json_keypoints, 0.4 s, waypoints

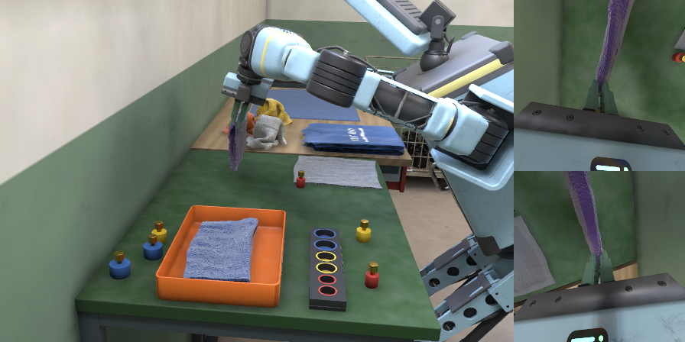R 640 -135 198, 28 9 -96, 96 5 28, 5. L 626 89 197, 27 -5 -96, -96 -5 -27, 6. Base. Camera 374 1363 530, 14 -93 -33, -99 -16 2
{"right": {"points": [607.0, -146.0, 312.4, 627.8, -135.5, 194.0, 652.2, -134.2, 201.2]}, "left": {"points": [593.6, 94.8, 312.8, 613.5, 87.9, 194.0, 638.3, 89.3, 200.9]}, "base": [0.0, 0.0, 0.000]}

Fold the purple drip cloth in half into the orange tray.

{"right": {"points": [604.9, -90.6, 312.4, 627.5, -79.8, 194.3, 653.1, -78.2, 202.3]}, "left": {"points": [589.8, 149.2, 311.9, 611.6, 142.9, 193.3, 637.6, 144.5, 201.1]}, "base": [-0.1, 0.0, 0.000]}
